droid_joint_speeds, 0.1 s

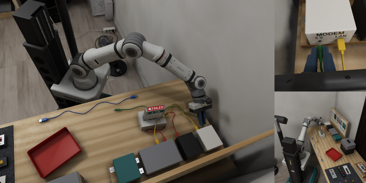R joints 0 45 73 -55 45 -92, 812 -135 54, 44 -58 -69, -81 -59 -1, 10. Torso joints 274. Base. Camera 499 -635 940, -7 55 -84, 96 26 9

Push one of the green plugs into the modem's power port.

[0.03, 0.02, -0.01, 0.00, -0.03, -0.01, 1.00, 0.000, 0.000, 0.000, 0.00]
